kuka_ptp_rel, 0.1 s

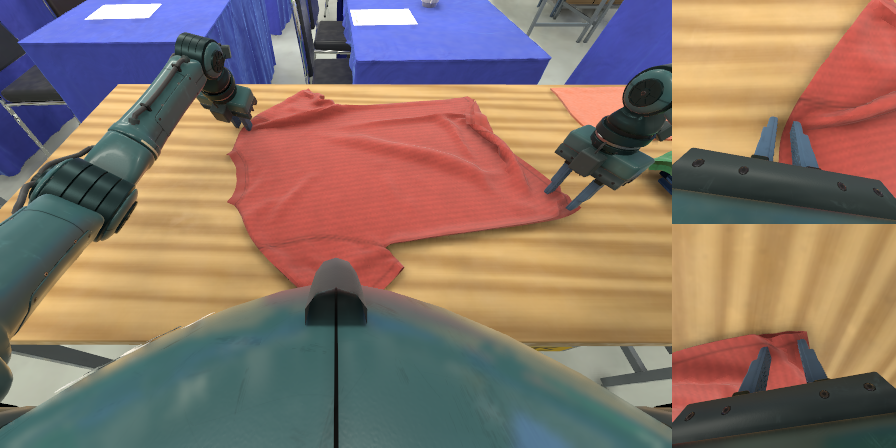R joints 68 69 -69 87 82 -92 80, 460 -448 819, -3 -1 -100, -90 -44 3, 38. L joints 64 18 -41 52 38 -78 2, 700 233 819, 42 -1 -91, -24 -96 -10, 20. Torso joints 298. Base. Head 0 54. Camera 102 0 1216, 59 0 -81, 0 -100 0

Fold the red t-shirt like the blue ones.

; hold
